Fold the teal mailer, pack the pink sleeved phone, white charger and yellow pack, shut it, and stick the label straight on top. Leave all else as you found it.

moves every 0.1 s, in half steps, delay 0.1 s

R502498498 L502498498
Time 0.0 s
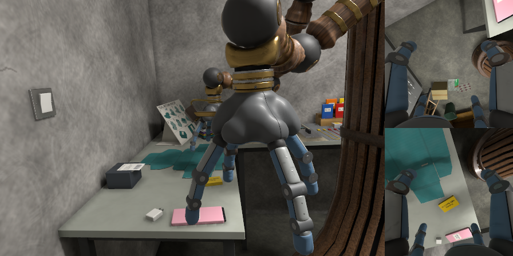C512 R520575496500600500529500404196t500390679i609500679m500609679r391500679e598518564 L523553339500600500471500596195t500610679i610500679m500390679r390500679e578491427

Rt500498499i503500499m500503499r497500499
Rt500490494i510500495m500510495r490500495
Rt500481487i520500489m500520489r480500489
R504498500t500477483i524500485m500524485r476500485
Rt500482486i519500487m500519487r481500487
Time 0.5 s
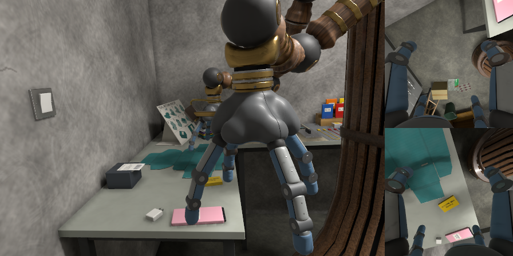C512 R520575496500600500529500404196t500376669i623500672m500623672r377500672e598518564 L523553339500600500471500596195t500610679i610500679m500390679r390500679e578491427

Rt500490492 L504500500
Rt500498498
hold
Rt500501500
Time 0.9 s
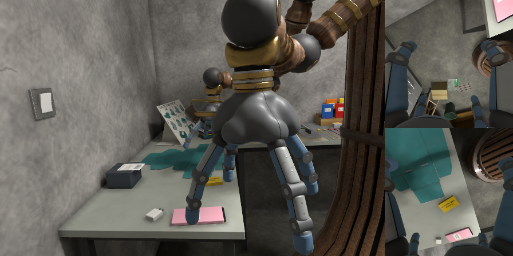C512 R520575497500600500529500404196t500363659i638500662m500638662r362500662e598518564 L523553339500600500471500596195t500610679i610500679m500390679r390500679e578491427

Lt500502499i502500499m500498499r498500499
Lt500510494i510500495m500490495r490500495
Lt500519488i520500489m500480489r480500489
Lt500522483i524500485m500476485r476500485
Lt500517486i519500487m500481487r481500487
Lt500510491
